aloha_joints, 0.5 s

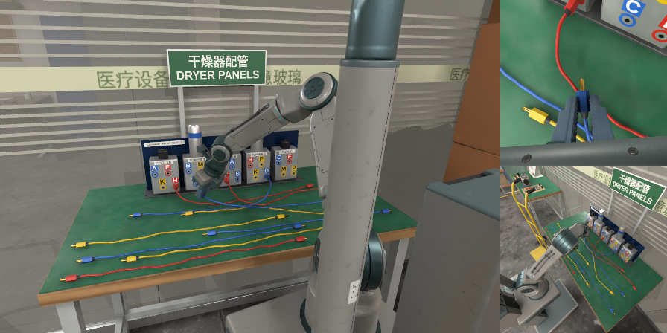R joints 28 42 52 104 -58 26 30, 655 134 56, 45 23 -86, 45 -90 0, 14. Torso joints 434. Camera -305 373 535, 85 -38 -36, -41 -91 1
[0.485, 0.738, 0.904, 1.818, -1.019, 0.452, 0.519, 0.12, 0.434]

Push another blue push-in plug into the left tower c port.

[0.175, 0.767, 0.623, 1.573, -1.075, 0.609, 1.069, 0.00, 0.435]
